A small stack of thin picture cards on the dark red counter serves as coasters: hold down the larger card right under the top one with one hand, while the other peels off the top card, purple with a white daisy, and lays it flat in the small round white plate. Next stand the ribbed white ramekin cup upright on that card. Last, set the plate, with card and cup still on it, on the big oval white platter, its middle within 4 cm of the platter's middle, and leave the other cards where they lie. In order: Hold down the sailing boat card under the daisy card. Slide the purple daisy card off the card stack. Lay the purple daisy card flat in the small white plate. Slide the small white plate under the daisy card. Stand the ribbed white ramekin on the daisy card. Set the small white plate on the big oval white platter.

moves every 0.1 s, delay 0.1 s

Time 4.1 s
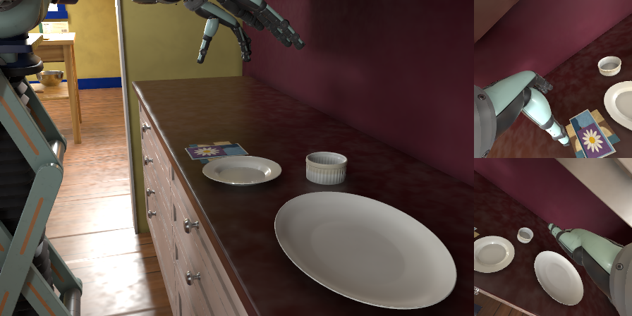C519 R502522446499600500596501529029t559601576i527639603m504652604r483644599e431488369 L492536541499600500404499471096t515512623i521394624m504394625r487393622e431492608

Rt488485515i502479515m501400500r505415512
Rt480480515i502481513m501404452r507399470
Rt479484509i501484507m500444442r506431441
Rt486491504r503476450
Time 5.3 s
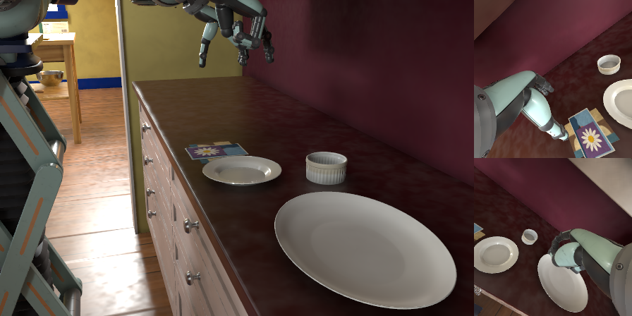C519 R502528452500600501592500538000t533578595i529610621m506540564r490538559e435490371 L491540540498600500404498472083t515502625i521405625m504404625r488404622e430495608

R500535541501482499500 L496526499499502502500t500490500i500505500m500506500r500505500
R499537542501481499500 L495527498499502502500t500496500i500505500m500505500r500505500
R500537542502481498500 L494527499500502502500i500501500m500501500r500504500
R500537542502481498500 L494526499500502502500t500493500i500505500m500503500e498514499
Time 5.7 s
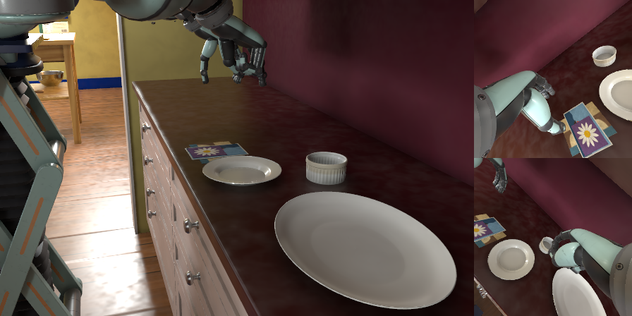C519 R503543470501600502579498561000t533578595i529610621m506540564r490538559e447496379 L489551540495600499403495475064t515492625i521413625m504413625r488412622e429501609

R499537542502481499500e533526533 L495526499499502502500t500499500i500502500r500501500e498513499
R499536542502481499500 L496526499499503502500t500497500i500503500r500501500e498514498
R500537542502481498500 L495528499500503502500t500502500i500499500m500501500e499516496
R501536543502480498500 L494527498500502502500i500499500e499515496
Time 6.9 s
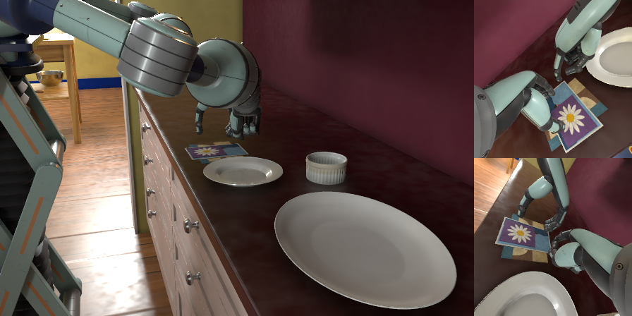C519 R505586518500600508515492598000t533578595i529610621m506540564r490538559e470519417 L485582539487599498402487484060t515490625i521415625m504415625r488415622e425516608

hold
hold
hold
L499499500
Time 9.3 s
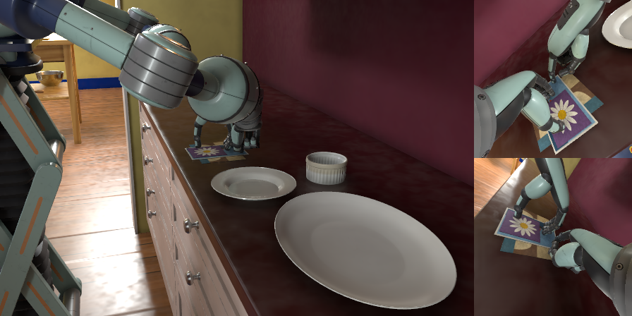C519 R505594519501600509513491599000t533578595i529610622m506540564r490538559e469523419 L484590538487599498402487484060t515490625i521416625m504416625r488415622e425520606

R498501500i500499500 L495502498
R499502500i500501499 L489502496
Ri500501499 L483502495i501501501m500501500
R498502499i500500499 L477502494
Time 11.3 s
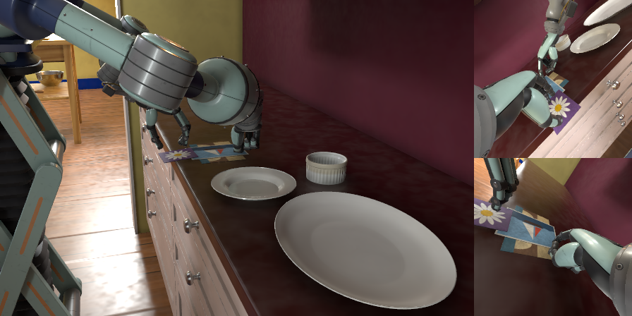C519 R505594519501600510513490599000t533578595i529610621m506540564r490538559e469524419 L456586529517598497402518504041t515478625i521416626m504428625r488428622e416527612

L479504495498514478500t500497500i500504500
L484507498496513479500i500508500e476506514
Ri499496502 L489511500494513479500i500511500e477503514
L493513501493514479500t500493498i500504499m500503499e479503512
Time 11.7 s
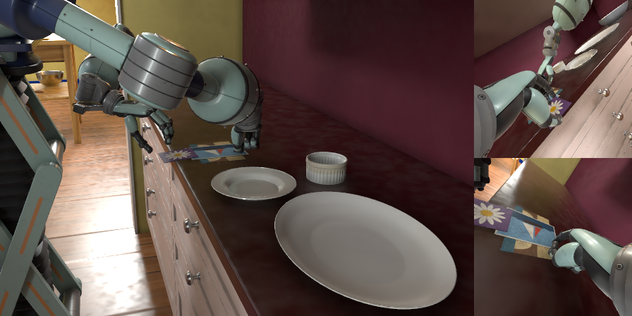C519 R505594519501600509513491599000t533578595i529610621m506540564r490538559e469524419 L449587527549586485417551522034t515476624i521424626m504430625r488430622e402534619

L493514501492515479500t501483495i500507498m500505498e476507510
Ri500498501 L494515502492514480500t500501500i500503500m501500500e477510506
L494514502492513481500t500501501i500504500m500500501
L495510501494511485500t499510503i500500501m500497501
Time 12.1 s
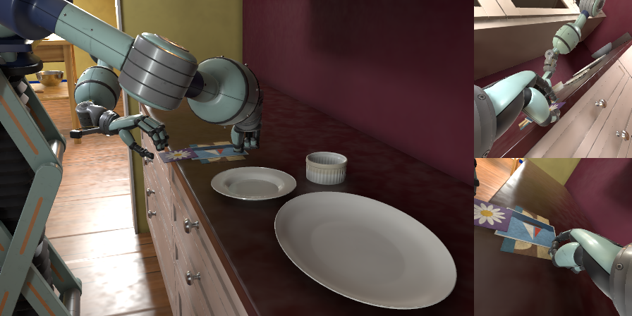C519 R505594519501600510513490599000t533578595i529610621m506540564r490538559e469524419 L447592527567565465441576529022t516468622i521431625m504433624r488430622e392538621

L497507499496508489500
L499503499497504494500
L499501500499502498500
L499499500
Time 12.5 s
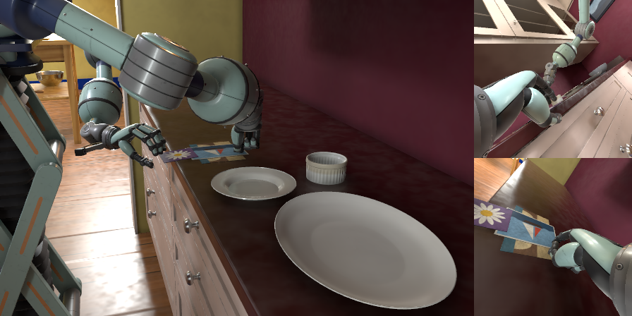C519 R505594519501600510513490599000t533578595i529610621m506540564r490538559e469524419 L446595527571554454455584529029t515475624i521431625m504431625r488430622e393539620

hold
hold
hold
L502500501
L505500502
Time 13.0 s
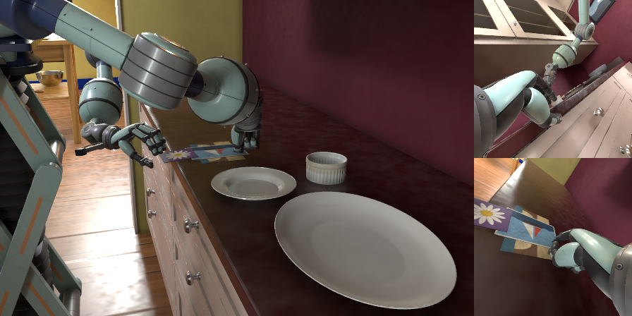C519 R505594519501600510513490599000t533578595i529610621m506540564r490538559e469524419 L446594527571554454455584529030t515475624i521431625m504431625r488430622e393539620

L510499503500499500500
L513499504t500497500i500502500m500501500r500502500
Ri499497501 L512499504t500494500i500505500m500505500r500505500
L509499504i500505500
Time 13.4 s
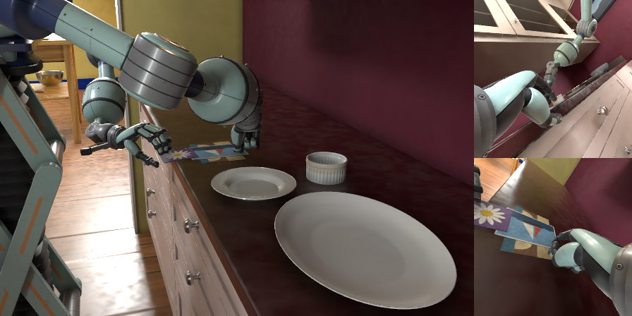C519 R505594519501600510513490599000t533578595i529610621m506540564r490538559e469524419 L451595528571554455455584529028t515474624i521432625m504431625r488431622e394538620

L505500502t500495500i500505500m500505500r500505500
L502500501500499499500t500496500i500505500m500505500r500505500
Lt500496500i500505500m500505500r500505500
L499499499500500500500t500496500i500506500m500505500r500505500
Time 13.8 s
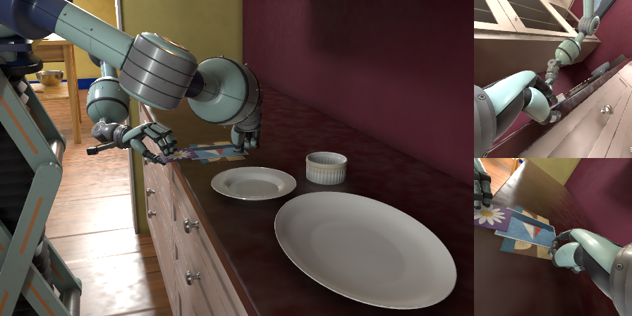C519 R505594519501600510513490599000t533578595i529610621m506540564r490538559e469524419 L454595529572553455455584529016t515468624i521437626m504437625r488437622e395538620

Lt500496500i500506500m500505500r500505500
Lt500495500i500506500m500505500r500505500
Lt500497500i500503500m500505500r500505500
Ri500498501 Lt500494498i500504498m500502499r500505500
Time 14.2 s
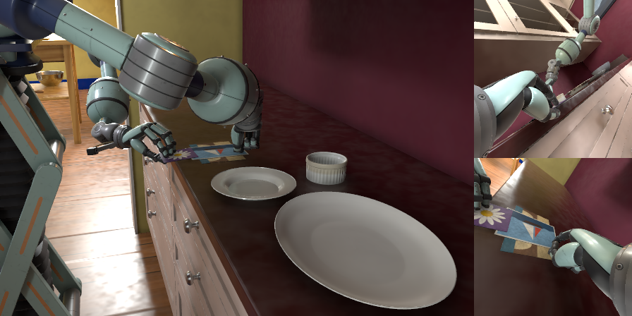C519 R505594519501600510513490599000t533578595i528610621m506540564r490538559e469524419 L453594529572553455455585529007t515464625i521444626m504442626r488444622e395538620

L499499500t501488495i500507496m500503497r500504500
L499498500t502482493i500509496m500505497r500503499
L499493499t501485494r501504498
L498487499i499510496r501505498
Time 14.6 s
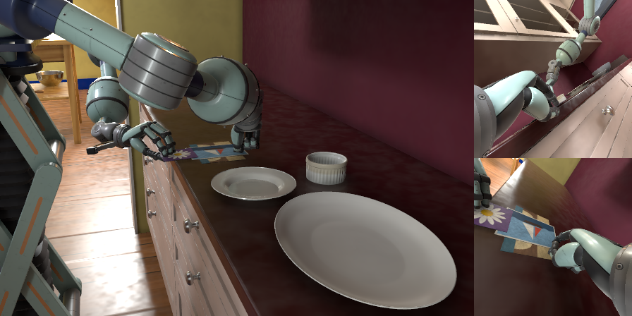C519 R505594519501600510513490599000t533578595i529610621m506540564r490538559e469524419 L453593529572553455455585528001t516460623i521445625m504443625r487446622e394537620

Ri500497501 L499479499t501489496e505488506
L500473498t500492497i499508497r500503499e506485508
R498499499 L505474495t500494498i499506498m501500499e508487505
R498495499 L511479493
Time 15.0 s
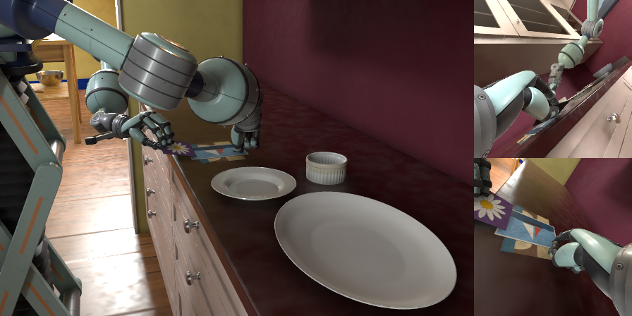C519 R505594519501600510513490599000t533578595i529610621m506540564r490538559e469524419 L454584529572554455455584529000t516459623i521446625m504446624r488449621e395533624

R499486499 L519484490
R499477498i500499500 L523488488i500507498
R498474491498501500500i500502499 L525489487t500495499
R497476482496501500500e503485493 L525489487
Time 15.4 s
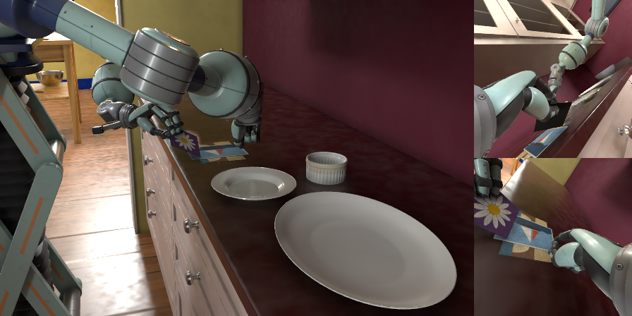C519 R505588519501600508513492599000t533578595i529607622m506540564r490538559e469520417 L463578524571554455455584529000t515459622i520446625m505446623r488449621e401531621

R495482468494501501500e500485487 L524489487r500502499
R495487456491502501500e496486481 L522490488t500494498m499501500
R495492448490502502500e493487478 L517492490
R494493446489502502500e492486478 L511494493
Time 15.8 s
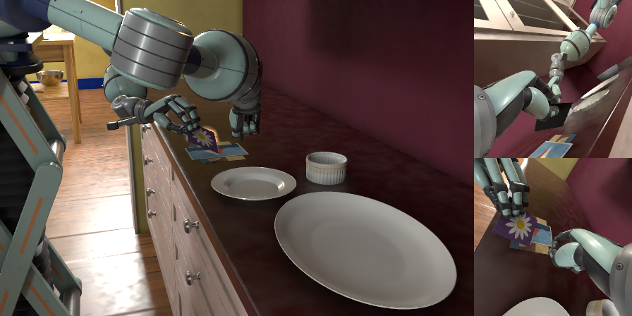C519 R504581503500600498516502599000t533578595i529609621m506540564r490538559e467512405 L473574519571554455455584529000t515459623i521446625m504446623r487449621e407530617

R494494445488503502500e491486479 L505496497i500507497
R494493445488503502500e490487480 L501498499
R494494445489502503500e490489483
R495494446489502503500
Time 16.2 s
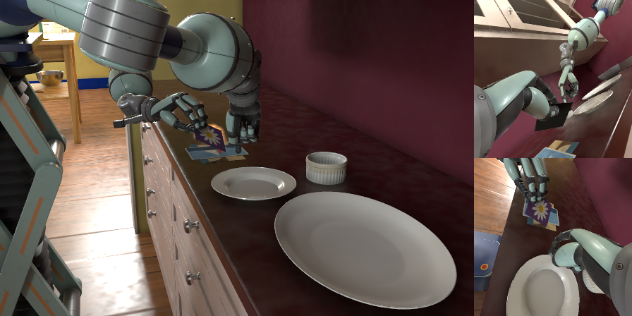C519 R502578479497598482519518596000t533578595i529609621m506540564r490538559e460505393 L475573518571554455455584529000t515459623i521446625m504446623r487449621e408530617

R496494449489502502500
R495495456491502502500
R496497470494501501500
R498498484496500501500
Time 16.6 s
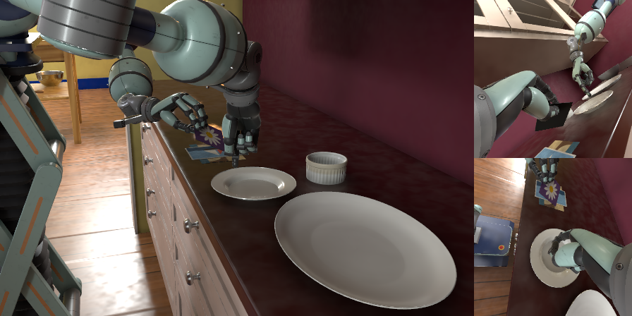C519 R500576459493595469521531593000t533578595i529609621m506540564r490538559e453501385 L475573518571554455455584529000t515459623i521446625m504446623r487449621e408530617

R499499493
R499499498
hold
hold
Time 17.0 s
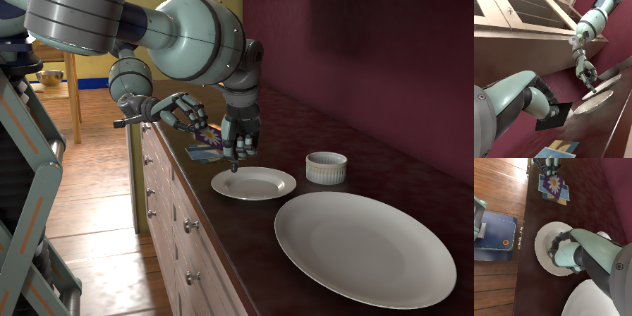C519 R500576456492594467521534592000t533578595i529609621m506540564r490538559e453501384 L475573518571554455455584529000t515459623i521446625m504446623r487449621e408530617

L498499499
hold
L498499499
L498499498
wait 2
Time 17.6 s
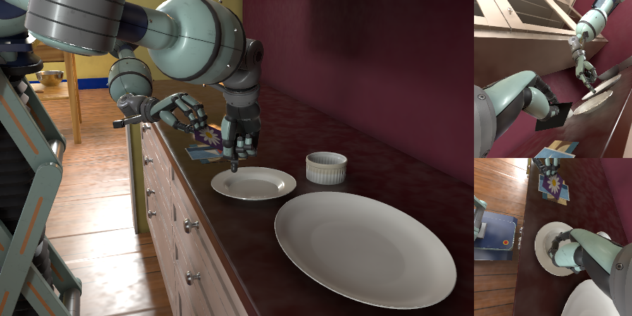C519 R500576456492594467521534592000t533578595i529609621m506540564r490538559e453501384 L475573518571554455455584529000t515459623i521446625m504446623r487449621e408530616

hold
R498503500
R499508500
R500514501
R500519501
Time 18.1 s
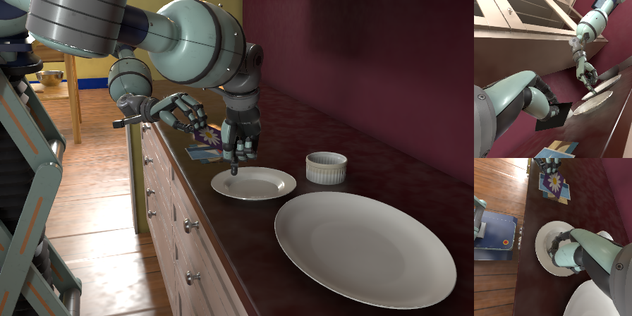C519 R500579456492594467521534592000t533578595i529609621m506540564r490538559e453502385 L475573518571554455455584529000t515459623i521446625m504446623r487449621e408530616

R499519501
R498515500
R493509499
R487504497
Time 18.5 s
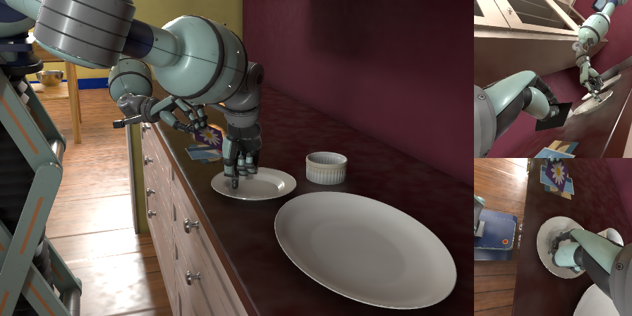C519 R499586457492594467521534592000t533578595i529609621m506540564r490538559e454505386 L475573518571554455455584529000t515459623i521446625m504446623r487449621e408530616

R482500494
R478500492
R476501492 Lt499495498i499508497r501503499
R476500492
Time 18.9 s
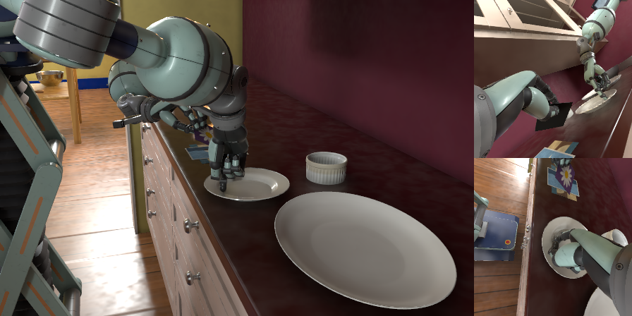C519 R493586455492594467521534592000t533578595i528610621m506540564r490538559e450504383 L475573518571554455455584529000t515459623i521446625m504446623r487449621e408530616

R476500492i501499501
R477500493
R480500494i502499501
R485499495 L499499498499500500500
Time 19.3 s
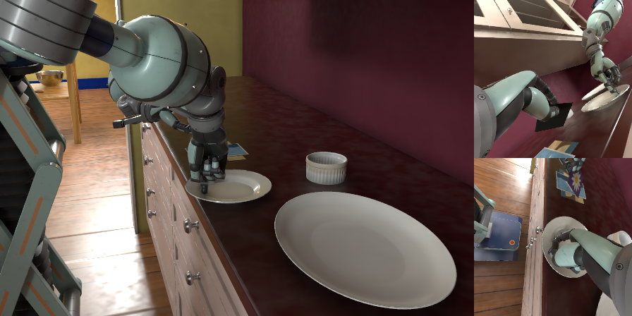C519 R483586452493594467521534592000t533578595i528611621m506540564r490538559e444502378 L475573518571554455455584529000t515460623i521447625m504446623r488450621e408530616

R492494497 L502499491498500501500
R498487499 L505498483496501502500e514503486
R505478498i500499500e508494504 L509496473493501504500e519504480
R509473494i499500499 L512495466491501505500e521507474
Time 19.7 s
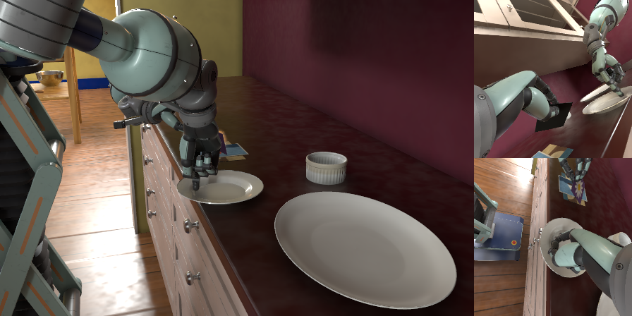C519 R481583451492594467521534592000t533578595i530610622m506540564r490538559e443501377 L477573513570553452453585525000t515460623i521447625m504446623r488450621e410531614

R513475483 L513494461491502505500e521509470
R516480471 L513494460491502505500e519510469
R520485459 L513494460490502506500t500493498e518509468
R522488451 L513494460490502506500t500491497m501501500e517508466
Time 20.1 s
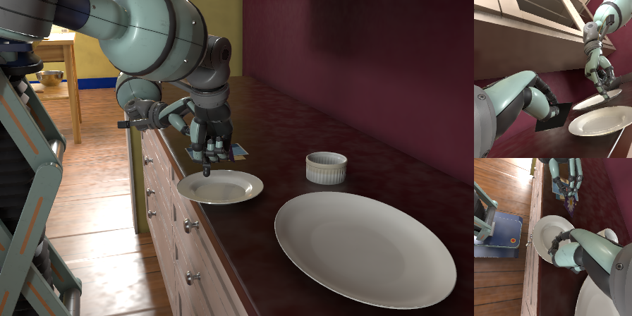C519 R489572440492594467521534592000t533578595i529610621m506540564r490538559e437495372 L484571494563551442446583513000t515460623i521447625m504446623r488450621e420537599

R524489448 L514494460490502506500t500490497i499509496e516508465
R524489449 L514495461490501506500t500489496i499510496m500502500e514508465
R522490452 L513496464491501505500e512507466
R520491456 L510495468492502504500r500503499e510504469
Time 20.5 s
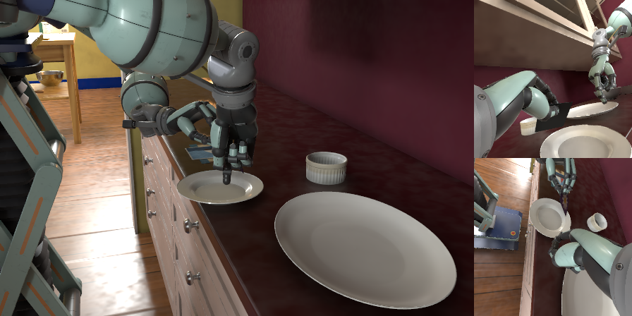C519 R499568418492594467521534592000t533578595i529610621m506540564r490538559e431493369 L490569477558547433439579503000t515459623i520447625m504447624r488450621e425540585

R514493468 L507496477494501503500
R508495480 L503497487497500502500t500492497
R503497491 L500498495499500501500t500494498i500508497
hold
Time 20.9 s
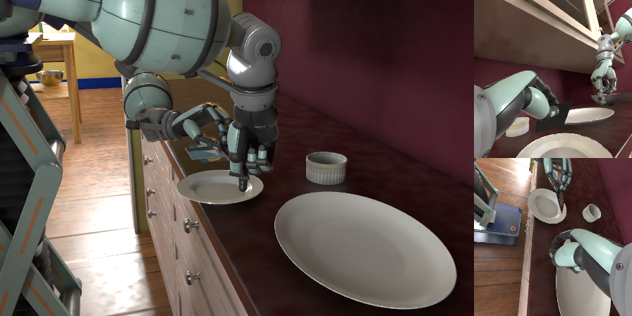C519 R504566408492594467521534592000t533578595i529610621m506540564r490538559e431492369 L492568471555545430436577499000t515459623i521447625m504448624r488451621e426541578

hold
L498499499
hold
Rt500493508i499500501m500499504r500500501
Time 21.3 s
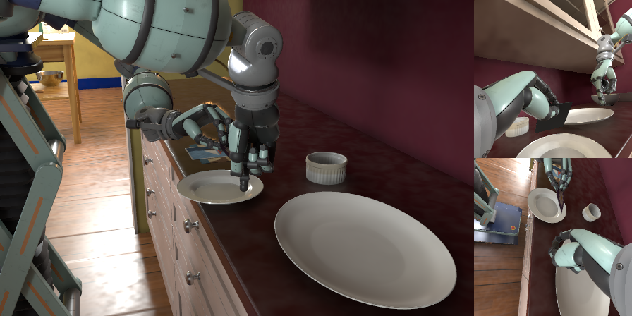C519 R504566408492594467521534592000t533578595i529610621m506540564r490538559e431492369 L492568470555545430436577499000t515460623i521447625m504448624r488451621e426541578

Rt497473523i496498502m500500523r500497514
Rt491439532i494497503m499526553r499509545
Rt486428522i494496502m498559555r497546561
Rt486439507m499558536r498564548
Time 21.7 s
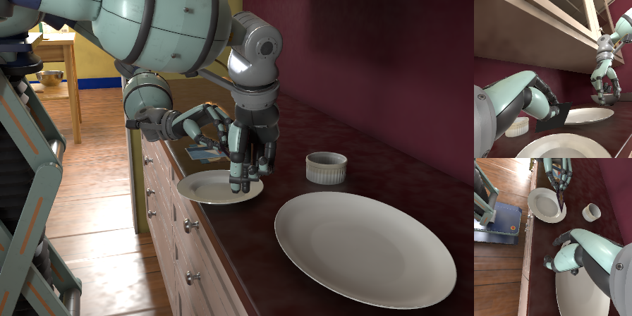C519 R504566408492594467521534592043t525526627i523608623m505561616r489545604e431492369 L492568470555545430436577499000t515460623i521447625m504448624r488451621e426541578

Rt490462496i498498501r499554519
Rm500519500
Rr500515497
Rt499497499
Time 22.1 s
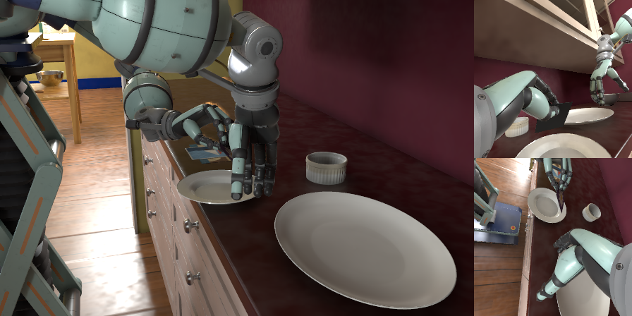C519 R504566408492594467521534592096t516489623i521606624m504604626r488600623e431492369 L492568470555545430436577499000t515460623i521447625m504448624r488451621e426541578

hold
hold
L498501500
L497504499
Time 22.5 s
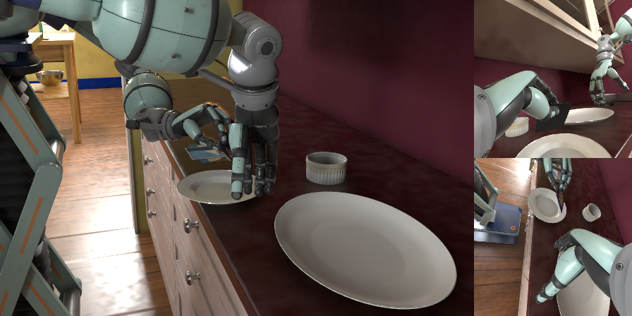C519 R504566408492594467521534592096t515488623i521606624m504606626r488607621e431492369 L492568470555545430436577499000t515460623i521447625m504448624r488451621e426542578

L496510499
L495513499t499494498i499506497m500501499r500501499
L494514499t500498499i500502499r500501500
L494512499t500501500i500499500m500499500r500499500
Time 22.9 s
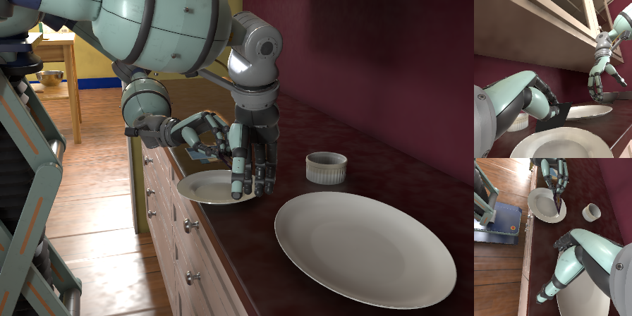C519 R504566408492594467521534592096t515488623i521606624m504606626r488607621e431492369 L491574470555545430436577499000t515460623i521446625m504448623r488451621e424545577

L496508500e501500496
L497504500t500501500i500499500m500498500r500499500
L498501500t500501500i500499500m500498500r500498500
R499500500500501500500 Lt500503500i500497500m500497500r500497500
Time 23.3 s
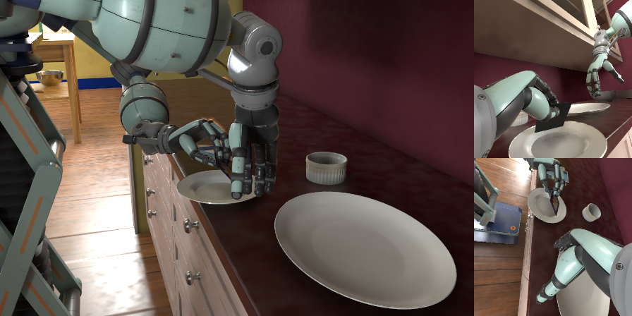C519 R504566408492594467521534592096t515488623i521606624m504606626r488607621e431492369 L490576470555545430436577499001t515462623i521445625m504446623r488449621e424545576

R502500504501502500500 L497498499t500504500i500496500m500496501r500496500
R506500509503504501500 L495497499t500503500
R512500517506507502500 L492498499m500498500r500498500
R517500524509509503500 L489499499
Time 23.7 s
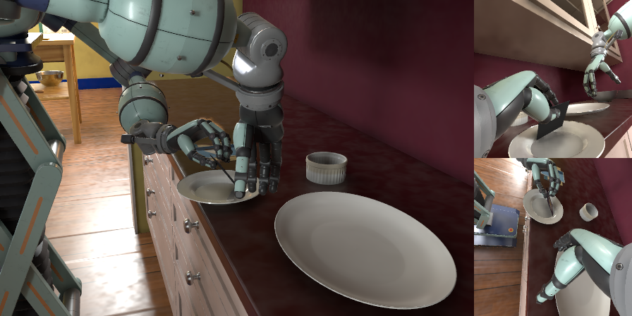C519 R507566412489595472526530592096t515488623i521606624m504606626r488607621e434493371 L488576470555545430436577499009t515465624i521441625m504442624r488446621e423546577

R521500529510511504500 L486501499
R522501531511512504500 L485504499
R522501531511512504500 L485505498
R522501530511512504500 L485505498e499502499
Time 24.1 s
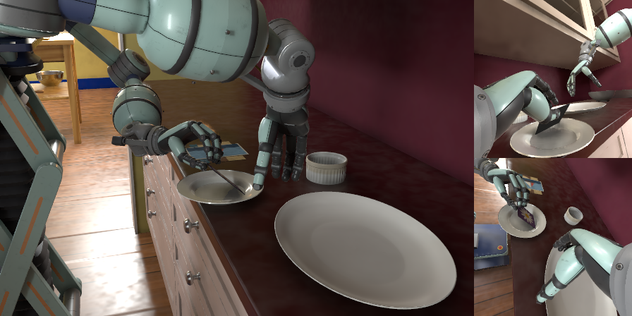C519 R517567426479597490540518590096t515488623i521606624m504606626r488607621e444497377 L483577470555545430436577499009t515465623i521441625m504442624r488445621e421548577

R522501531511512504500 L485505498
R522502531511512504500e531512528 L486504498t500502500i500498500m500498500r500498500
R521501531511512504500 L489497498t500506500i500494500m500493501r500491500
R522500531511512503500 L492489499t500510500i500490500m500490501r500488500
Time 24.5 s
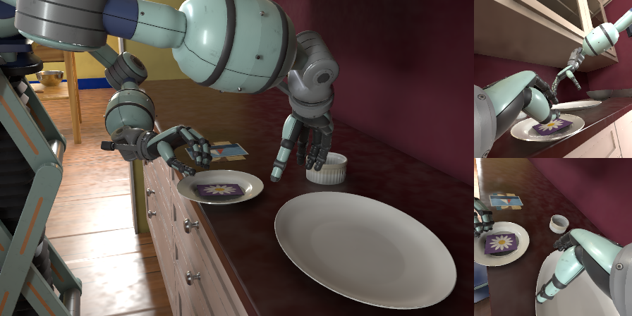C519 R527568440473596510555507584096t515488623i521606624m504606626r488607621e452501384 L478579469555545430436577499013t515467624i521439625m504440624r488443621e420549578

R521502531511512503500 L494476500t500512501i500488500m500488501r500485501
R521502531511512504500 L497466501t500513501i500488500m500488501r500489501e510485511
R520502531512512504500 L499466508503499502500t500513501i500489501m500488501r500488501e512479516
R521501531512513504500 L501473518506498505500t500512500i500489500m500488500r500488500e511477522
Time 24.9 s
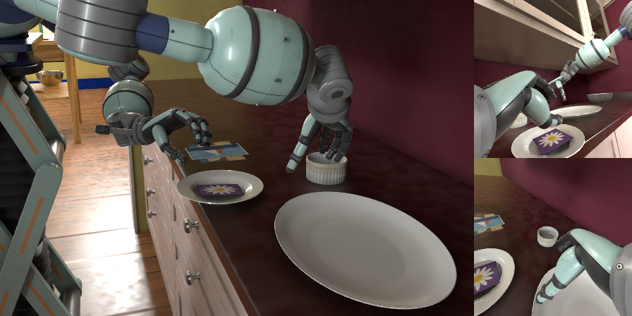C519 R537569454471591531568497573096t515488623i521606624m504606626r488607621e459506392 L477567471555547431435576500043t515482625i521424625m504425625r488426622e422545582

R520502531511513504500 L503483530509496508500t500512500i500489500m500488500r500487500e509474529
R520501532511512504500 L505493538512496510500t500512500i500489500m500489500r500487500e508469533
R520501531511512503500 L506498543514495512500t500512500i500489500m500489500r500488500e507465533
R519502531510512503500 L507500545514495512500t500511500i500489500m500489500r500488500e506462531
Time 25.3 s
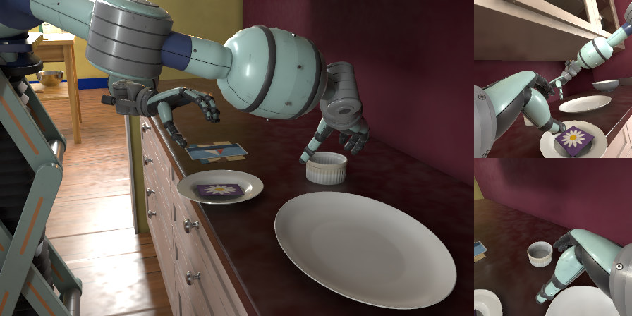C519 R546570468472582550581491558096t515488623i521606624m504606626r488607621e465512402 L479564486551565444425565508072t515497625i521410626m504410625r488410622e425533595

R516501527509511503500 L507502545514495512500t500511500i500489500m500489500r500489499e505460529
R513500522508509503500 L507501544515494512500t500511499m500489500r500490499e504460525
R507499514505506502500 L506501544515494513500t500508499i500492499m500490500r500492500e503460521
R502498507503503500500 L507501544515495513500r500494500e503457519
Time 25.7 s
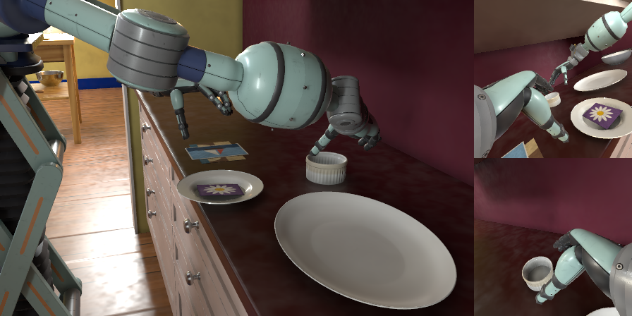C519 R553570478476574562588489546096t515488623i521606624m504606626r488607621e468516409 L482566507541584463413548513096t515510624i521398625m504396625r487397621e426517606

L507502544515495512500i500496499e502458516
R497499500 L507502544515495512500e501461512
L507502543514495513500t500501500r500499500e501463508
L507502541513495512500e501467505
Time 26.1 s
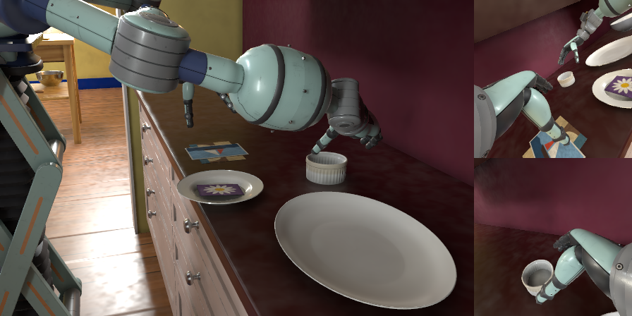C519 R554570479477574564588488545096t515488623i521606624m504606626r488607621e468516410 L485567524529594482406532515096t515512623i521394624m504393625r487394621e427504611

L505501532511496509500e502474501
L503501522508497507500
L501500512
L499500504502499501500
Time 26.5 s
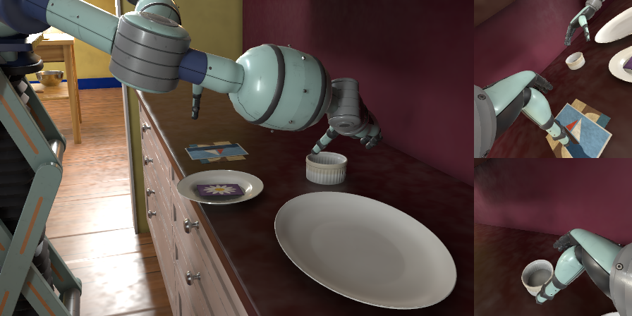C519 R554570479477574564588488546096t515488623i521606624m504606626r488607621e468516410 L487568537517598497402517514096t515512623i521394624m504393625r487393622e426492614

L498500500
hold
hold
hold
R497502504
